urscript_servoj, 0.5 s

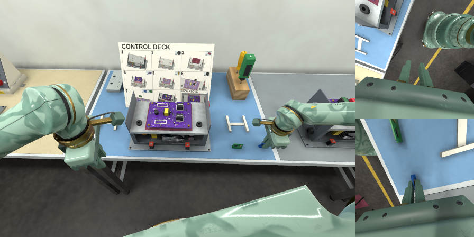R joints 67 73 -109 96 -122 55 -56, 336 -453 24, 0 -1 -100, 96 -29 1, 5. L joints 59 38 -66 128 122 -137 42, 332 143 222, -2 1 -100, -100 1 2, 22. Torso joints 416. Base. Camera 113 -18 644, 58 -14 -80, -24 -97 0
servoj([1.1671, 1.2743, -1.8996, 1.6767, -2.1284, 0.9659, -0.9854]) # right
rq_move(243) # right
servoj([1.0357, 0.6628, -1.1511, 2.2328, 2.1321, -2.3893, 0.7393]) # left
rq_move(205) # left
set_torso([0.416])
set_base([0.000, 0.000, 0.0000])

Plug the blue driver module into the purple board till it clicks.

servoj([1.3022, 1.3400, -1.8461, 1.8858, -2.2124, 1.2191, -0.9700]) # right
rq_move(255) # right
servoj([1.0353, 0.6628, -1.1506, 2.2320, 2.1319, -2.3893, 0.7383]) # left
set_base([0.000, 0.000, -0.0001])
